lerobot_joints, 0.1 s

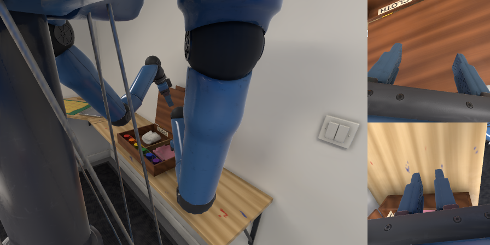R joints -36 5 108 -8 -108 -35, 418 -7 127, 15 -5 -99, -91 37 -16, 22. L joints 6 32 95 13 -102 -52, 674 225 298, 43 -17 -88, 74 63 24, 80. Torso joints 770. Base. Camera -232 -308 627, 82 40 -40, 45 -89 5
{"right_j1.pos": -35.9, "right_j2.pos": 5.2, "right_j3.pos": 107.5, "right_j4.pos": -7.8, "right_j5.pos": -107.5, "right_j6.pos": -34.6, "right_grip.pos": 23, "left_j1.pos": 5.5, "left_j2.pos": 32.4, "left_j3.pos": 95.2, "left_j4.pos": 12.6, "left_j5.pos": -102.2, "left_j6.pos": -52.3, "left_grip.pos": 85, "t1.pos": 769.7, "forward.pos": 0.0, "left.pos": 0.0, "turn_left.pos": 0.0}

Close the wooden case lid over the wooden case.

{"right_j1.pos": -35.5, "right_j2.pos": 5.3, "right_j3.pos": 107.4, "right_j4.pos": -7.6, "right_j5.pos": -107.9, "right_j6.pos": -35.0, "right_grip.pos": 23, "left_j1.pos": 5.2, "left_j2.pos": 39.7, "left_j3.pos": 91.5, "left_j4.pos": 13.4, "left_j5.pos": -104.0, "left_j6.pos": -35.9, "left_grip.pos": 95, "t1.pos": 769.7, "forward.pos": 0.0, "left.pos": 0.1, "turn_left.pos": 0.0}
